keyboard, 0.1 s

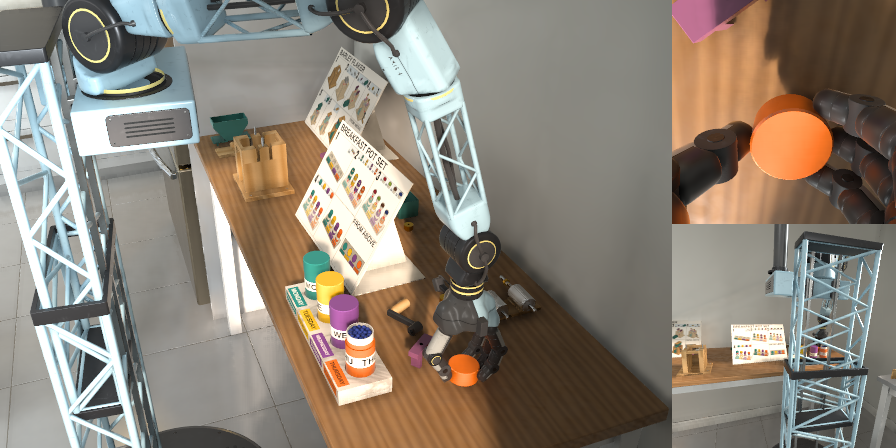R 215 919 1041, 1 100 0, 93 -1 37, 53, tips 0 -34 175, 30 29 177, 0 42 178, -30 28 176. Base. Camera 969, -1 50 87, 100 3 0

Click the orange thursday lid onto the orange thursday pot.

> a13 r15 w1 x15
